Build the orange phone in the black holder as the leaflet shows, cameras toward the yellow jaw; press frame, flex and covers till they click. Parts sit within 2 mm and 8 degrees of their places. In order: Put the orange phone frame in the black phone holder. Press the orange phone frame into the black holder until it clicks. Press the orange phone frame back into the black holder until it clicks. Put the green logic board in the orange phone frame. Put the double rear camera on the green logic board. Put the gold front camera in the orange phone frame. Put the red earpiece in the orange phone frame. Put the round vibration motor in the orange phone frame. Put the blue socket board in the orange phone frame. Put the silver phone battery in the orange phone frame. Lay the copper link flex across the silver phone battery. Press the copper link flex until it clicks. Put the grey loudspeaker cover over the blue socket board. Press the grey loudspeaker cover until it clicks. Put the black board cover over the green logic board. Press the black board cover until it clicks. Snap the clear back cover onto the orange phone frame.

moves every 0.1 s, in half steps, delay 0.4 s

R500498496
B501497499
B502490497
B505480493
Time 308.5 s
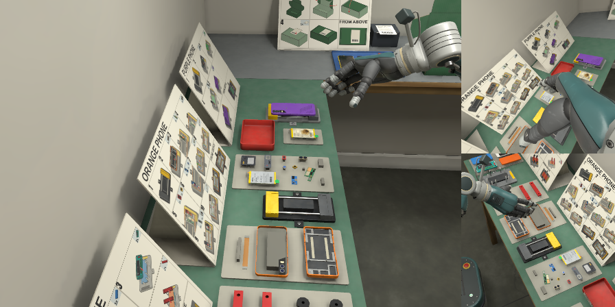C537 R562623462428560466469515594096t515488623i521606624m504606625r487607622l472604602e663632496

B507470490
B509461487
B510455486
B511453484
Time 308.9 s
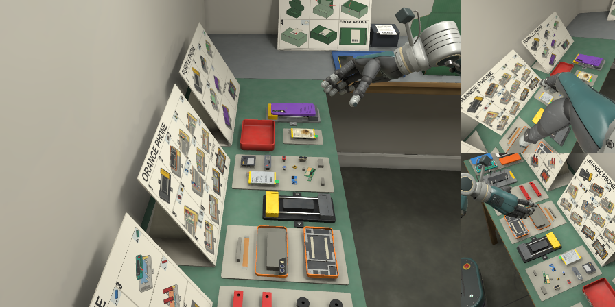C537 R563623463428560467469515594096t515488623i521606624m504606625r487607622l472604602e663632497

B511454484
R499496491 B510457485
B509462488
B507469490
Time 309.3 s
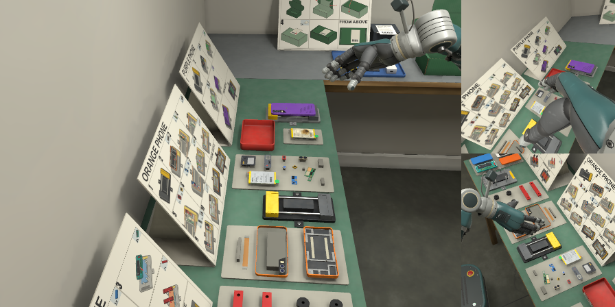C537 R567623484426560469473515595096t515488623i521606624m504606625r487607622l472604602e668632511

B505479493
B502489496
hold
hold
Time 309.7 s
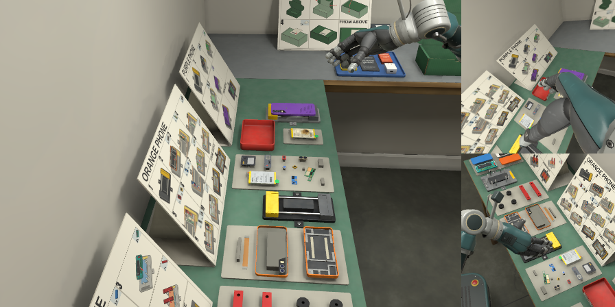C537 R572623505425560472477515596096t515488623i521606624m504606625r487607622l472604602e674632529

hold
hold
hold
hold
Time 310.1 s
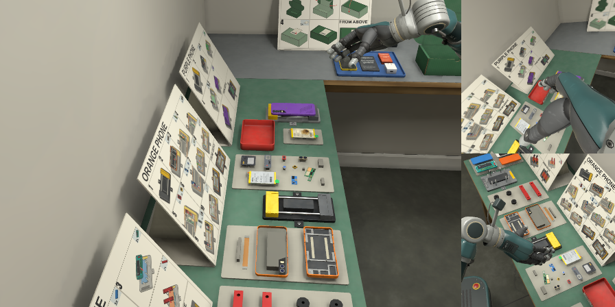C537 R574623510425560473477515596096t515488623i521606624m504606625r487607622l472604602e676632535

hold
hold
R500498496
R500508496e502510499
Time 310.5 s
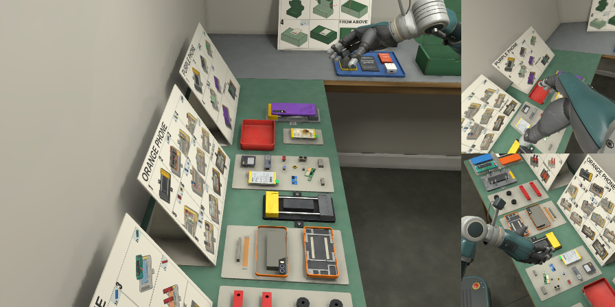C537 R573623510425560473477515596096t515488623i521606624m504606625r487607622l472604602e677632535

R498522497e502524499
R498536497e502538499
R498546497e506544499
R500556496e508552498
R500550496e504550500
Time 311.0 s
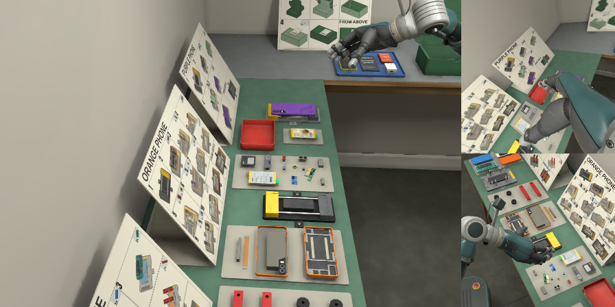C537 R573624510425560473478515596096t515488623i521606624m504606625r487607622l472604602e677632535

R499546494e500552500
R499544494e500550500
R500544496e502550499
R500542496e502546499
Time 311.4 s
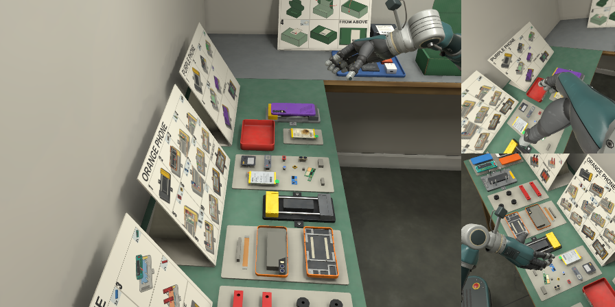C537 R573633510425560473478515596096t515488623i521606624m504606625r487607622l472604602e678640535

R500538496e500544500
R497540495e498548501
R498540497e500548500
R498534497e498542501
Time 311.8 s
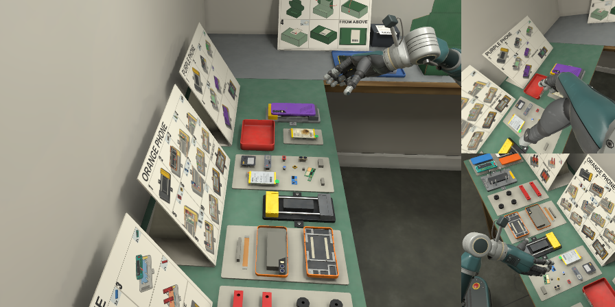C537 R573643510425560473477515596096t515488623i521606624m504606625r487607622l472604602e678650535

R500520496e497534502
hold
hold
hold
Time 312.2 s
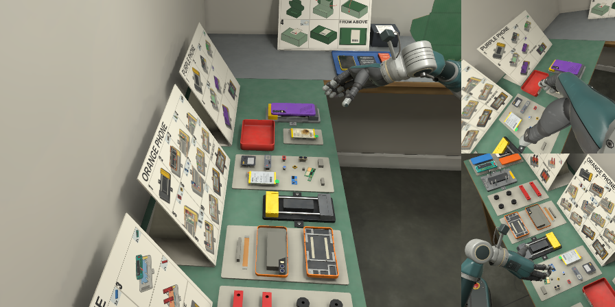C537 R573652510425560473477515596096t515488623i521606624m504606625r487607622l472604602e677659535

hold
hold
hold
Ri501500500r500494501l500499500
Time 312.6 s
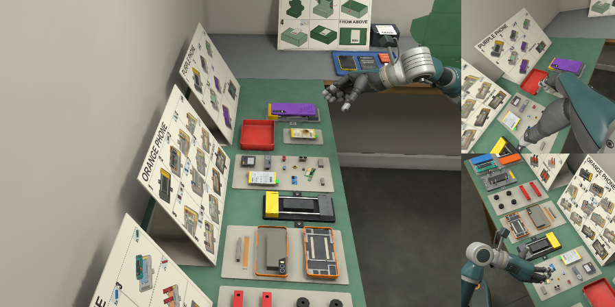C537 R573654510425560473477515596096t515488623i521606624m504606625r487607622l472604602e677663535

Ri502500500m501500500r500467498l502482507
Rm502500500r502438474l505451500
Ri502500500m502500500r502443453l507437475
Rr503467451l505454453
Rr502492471l503482460
Rl500499479
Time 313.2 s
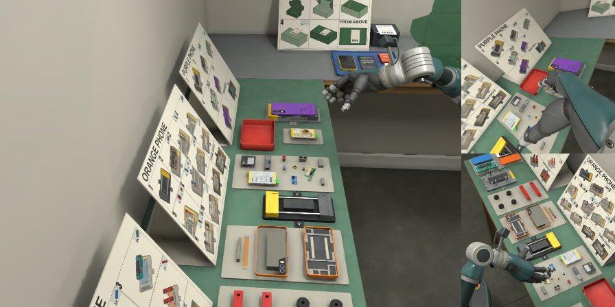C537 R573655510425560473477515596096t515488623i522605624m504606625r487597623l472600604e677663535

Rl501500496
Rr500501496l501501496
R497498490498498501500
R493500483492496502500l500501498e500504500
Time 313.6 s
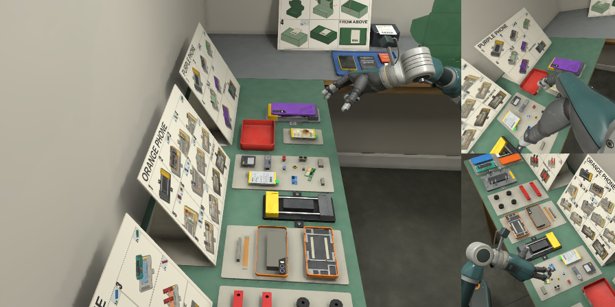C537 R573655510425560473477515596096t515488623i524605624m506606625r490540572l478538567e677663535

R488504472484494505500e497506499
R482506462478492506500e496506500
R479508449470490508500e495506499
R477506437461488509500e496506500
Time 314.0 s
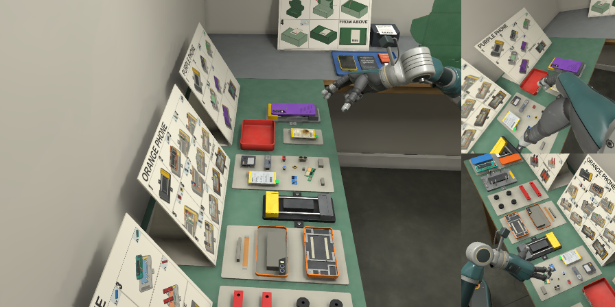C537 R573655509425560472477516596096t515488623i524605624m506606625r490540567l479539560e677663535

R476506428454486509500e496506500
R477502421444484507500e493506500
R479498413437484507500e490508499
R482494406427484506500e490514499
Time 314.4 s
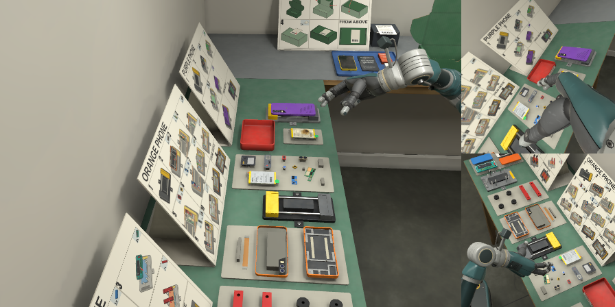C537 R570656502425552460471528592096t515488623i524605624m506606625r490540567l479539560e675664535

R484486402418484502500e487510498
R489478402410486497500e488510500
R491466406403486492500e487512501
R495460412394486486500e486510499
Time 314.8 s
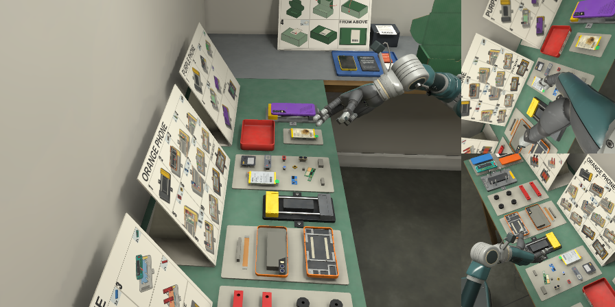C537 R566656487428530437461557572096t515488623i524605624m506606625r490540567l479539560e673667535

R493454425387488478500e484512500
R494450439383490471500e480514498
R489448453379490464500e476516498
R482450469375490458500e474516499
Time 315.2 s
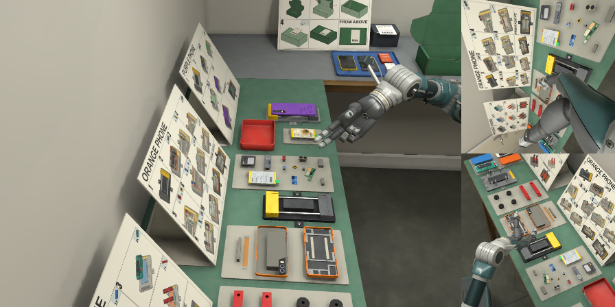C537 R564651467435488425458588523096t515488623i524605624m506606625r490540567l479539560e669670535

R473458486371490451500e470520497
R465468500370490444500e467520496
R457482509368490441500e462518495
R447496513367490437500e452518493
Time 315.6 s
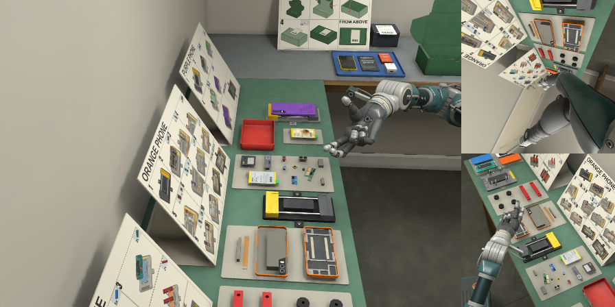C537 R563639455432448448477582448096t515488623i524605624m506606625r490540567l479539560e664673535

R438510513370492433500e441516491
R436524505378492430500e437510491
R439534494390494432500e434498490
R444538480404494436500e432488491
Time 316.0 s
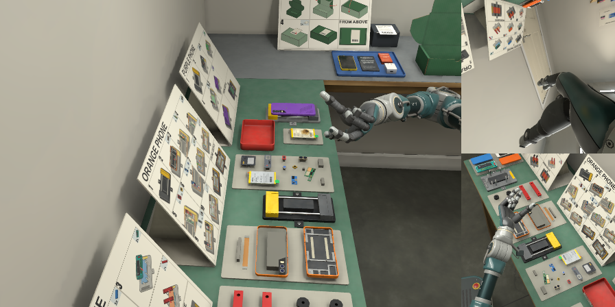C537 R555633457413451491502514401096t515488623i524605624m506606625r490540567l479539560e657675534

R451540464418496437500e426478488
R460542452430496437500e427468487
R470544441442498437500e424458482
R483548436452500438500e432452482
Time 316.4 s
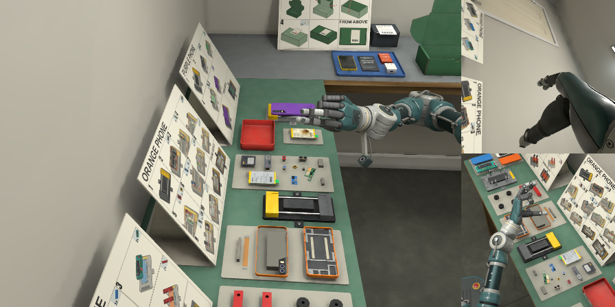C537 R542638459400501508494434425096t515488623i524605624m506606625r490540567l479539560e644676533

R495552436462502436500e435448480
R504554440471506438500e442440481
R516554444481508439500e444442475
R524552451487512443500
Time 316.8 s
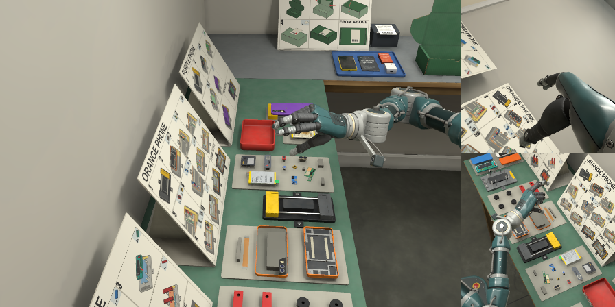C537 R533649450411545493460416463096t515488623i524605624m506606625r490540567l479539560e629670530

R532554460493512444500
R535548468497514448500
R540544477502516452500e473418479
R541538483506516459500e482406481
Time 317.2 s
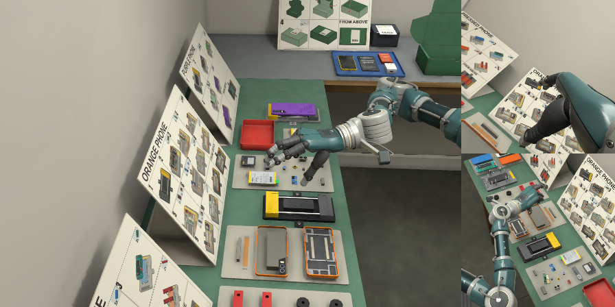C537 R534661438437576482426435482096t515488623i524605624m506606625r490540567l479539560e616660525

R540530493509518464500e486420480
R539530495510516466500e482454478
R535520500511516471500e485458479
R532516502509514476500e490466483
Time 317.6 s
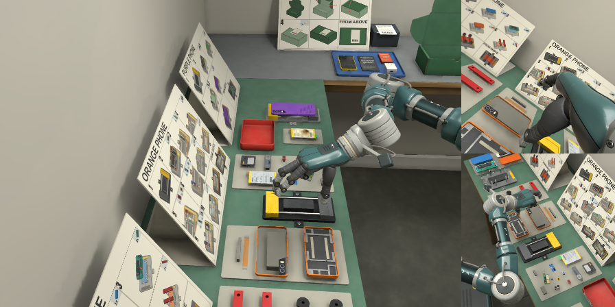C537 R542673431467593485406466492096t515488623i524605624m506606625r490540567l479539560e607651519

R529512502509510481500e493470483
R522508501508508486500e495478487
R516506500506506490500e497482490
R509504499503504494500e497494495
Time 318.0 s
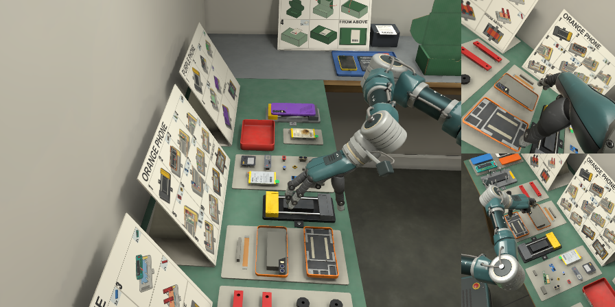C537 R551679432488599494401488502096t515488623i524605624m506606625r490540567l479539560e604638514

R504500500
hold
hold
hold
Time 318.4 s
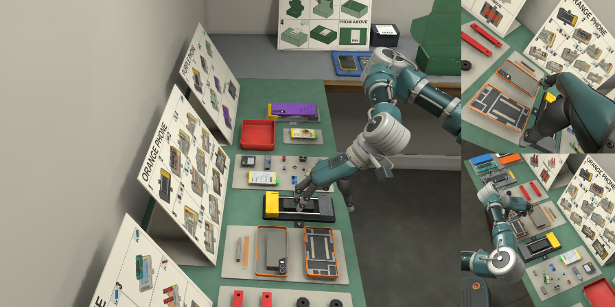C537 R556681433499600499400499508096t515488623i524605624m506606625r490540567l479539560e603633512

hold
R501498495
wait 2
R502500496
hold
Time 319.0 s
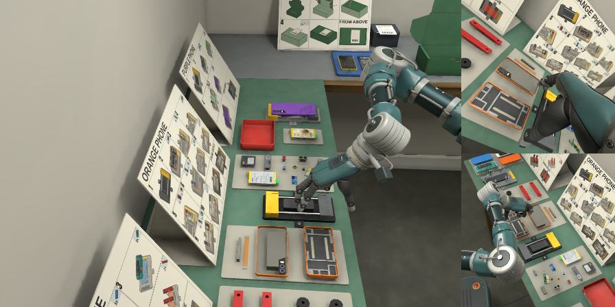C537 R556681433500600500400500509096t515488623i524605624m506606625r490540567l479539560e603633512

hold
R501508497t500504501i500493501m500496500
R501518497t500510501i500487501m500490500
R502532499t500511501i500486501m500488500
R502540499t500512500i500488500m500488500
R502548499502500499500t500512500i500496500m500488500
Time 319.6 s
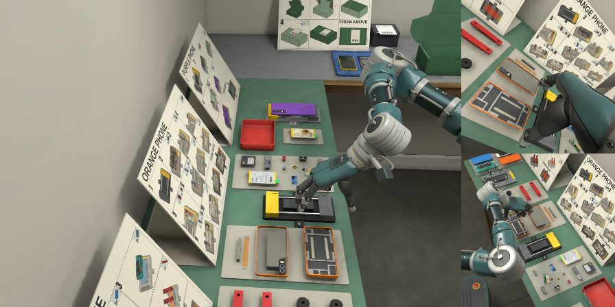C537 R556681432500600500400500509096t515488623i524605624m506606625r490540567l479539560e603633511

R501548497t500506500i500496500m500495500
R502546496t500505500i500497500m500495500
R502540496501502502500t500507500i500496500r500500499l500500499e495516499
R503532498t500502500i500499500l500499500
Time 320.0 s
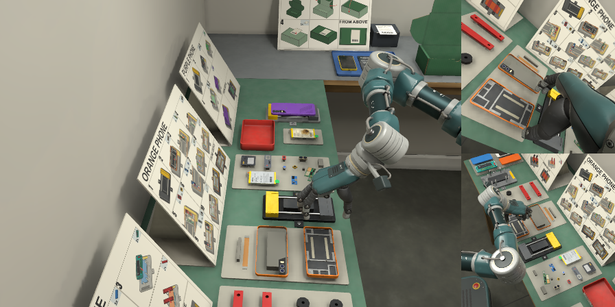C537 R556688433500600500400500509074t515501624i524589626m506593625r490540567l479539560e602636512

R501520497t500506500i500498500m500497500l500500499
R501510497t500498500i500501500m500499500l500500501
hold
Ri500501500
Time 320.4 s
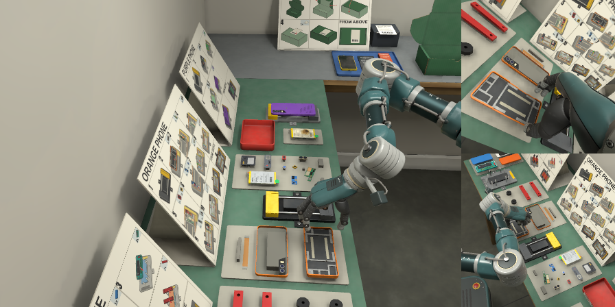C537 R556697432500600501400500509061t515510624i524585626m506586625r490540566l479539559e600641511

hold
hold
R496512486500498500500
R489526474498496501500
R488532468
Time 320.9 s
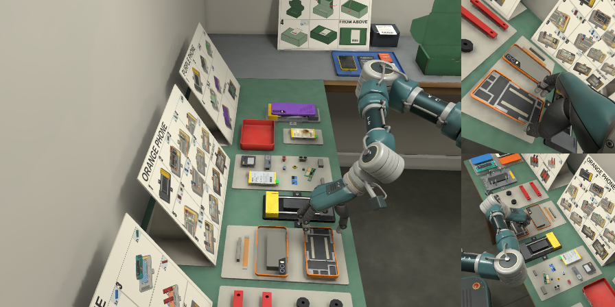C537 R556699432500600501400500509062t515509624i524586626m506585625r490540566l479539560e600642511

R491528473498498501500
R496522481
R498518492
R501512497
hold
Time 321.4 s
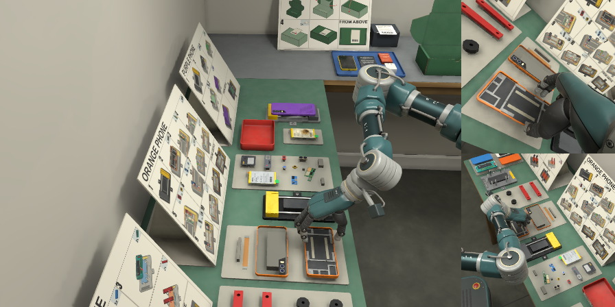C537 R555703429500600500400500507062t515509624i524586626m506585625r490540566l479539560e597645508

Rm500501500
hold
hold
Rt500505500
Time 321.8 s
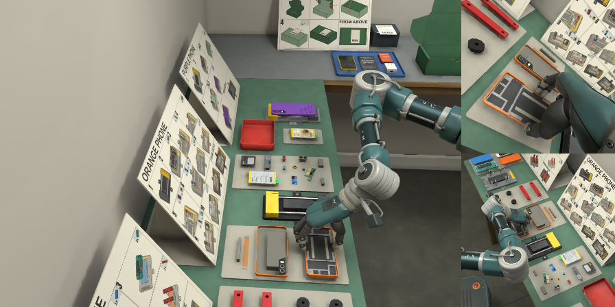C537 R554706426500600499400500507062t515508624i524586626m506585625r490540566l479539560e595648507

hold
Rt500505500
Rt500505500
hold
Rt500505500
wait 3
Rt500503500i500499500m500498500l500500499
Rt501507500i500497500m500496500r500500498l500500498
Rr500500497l501500497
Rt500508500i500496500
Rt500508500m500496500r500500497l501500497
Rt500509499i500496500m500496499
Rt501510499i499496500m500495499r500500497l500500498
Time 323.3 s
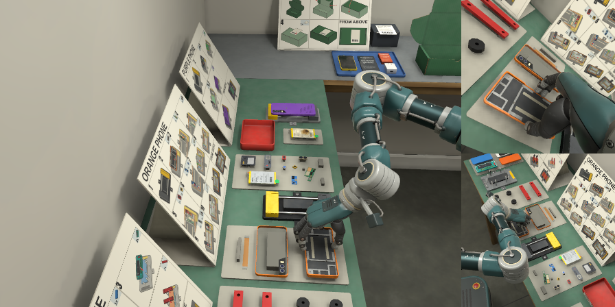C537 R554706426500600499400500507059t515512624i524585626m506585625r490540565l478539559e595648507

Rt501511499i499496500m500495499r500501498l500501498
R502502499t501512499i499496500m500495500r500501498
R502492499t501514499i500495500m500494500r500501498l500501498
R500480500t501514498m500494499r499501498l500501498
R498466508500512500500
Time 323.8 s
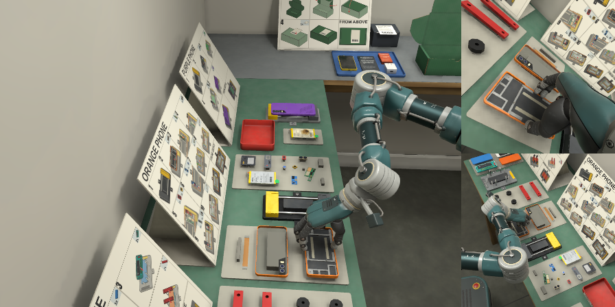C537 R554706426500600499400500507055t515513624i524583626m506584625r490540561l479539555e595648507

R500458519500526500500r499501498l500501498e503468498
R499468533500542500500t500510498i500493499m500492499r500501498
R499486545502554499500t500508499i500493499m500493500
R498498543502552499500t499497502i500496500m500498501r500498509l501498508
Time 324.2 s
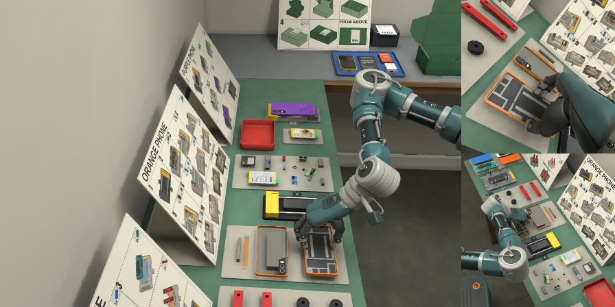C537 R554704427500600499400500507050t515517624i523581626m506583625r490541558l479541553e595647507

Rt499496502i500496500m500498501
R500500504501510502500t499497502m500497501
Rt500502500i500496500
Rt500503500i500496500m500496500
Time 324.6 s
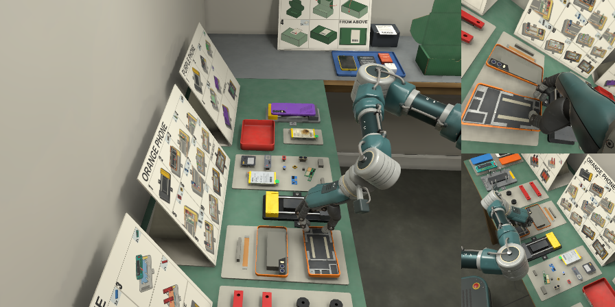C537 R553699434500600499407500537026t516532622i523573625m506573624r490542556l478541551e596643507

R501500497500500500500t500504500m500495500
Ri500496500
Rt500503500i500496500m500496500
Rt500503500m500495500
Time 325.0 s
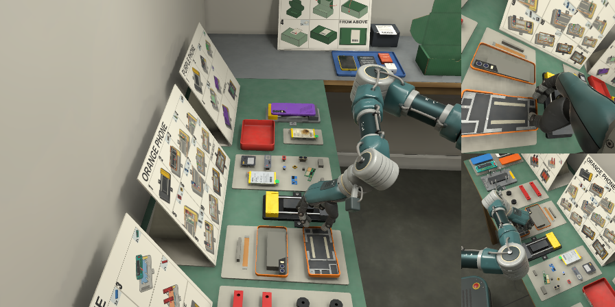C537 R553699436499600499411500545026t515528624i523569625m506570625r490540566l479539559e595643506

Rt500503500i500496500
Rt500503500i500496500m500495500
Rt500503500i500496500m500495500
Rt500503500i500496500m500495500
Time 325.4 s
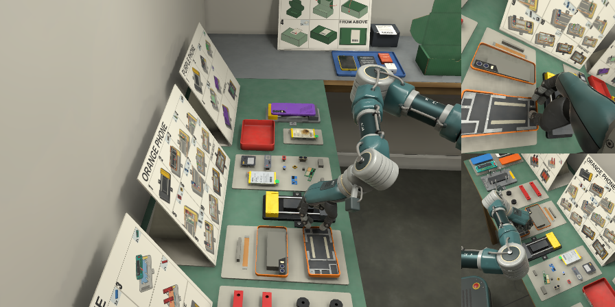C537 R553699436499600499411500545018t515532624i523564625m506565625r490540566l479539559e595643506

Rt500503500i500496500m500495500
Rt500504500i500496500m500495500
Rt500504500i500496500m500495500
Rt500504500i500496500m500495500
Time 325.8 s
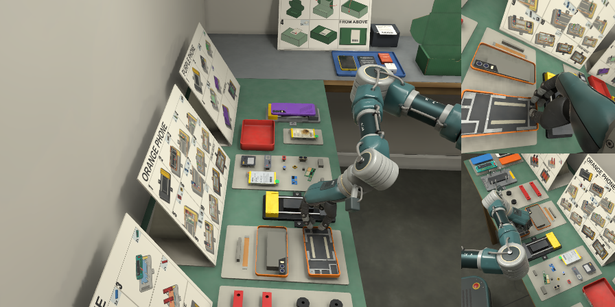C537 R553699436499600499411500545009t515535624i523560625m506559625r490540566l479539559e595643506

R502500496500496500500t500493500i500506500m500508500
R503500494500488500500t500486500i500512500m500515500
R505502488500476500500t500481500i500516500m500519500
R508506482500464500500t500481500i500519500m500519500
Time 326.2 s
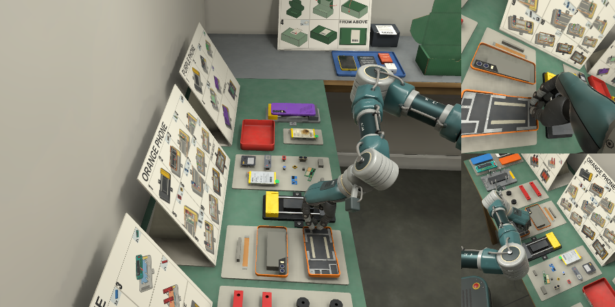C537 R553699436499600499411500545000t515540624i524555625m506553625r490540566l479539559e595643506

R508508479500458500500t500481500i500519500m500519500
R508508479501458502500t500485500i500515500m500515500
R508506482500464500500
R507504484500472500500e513502513
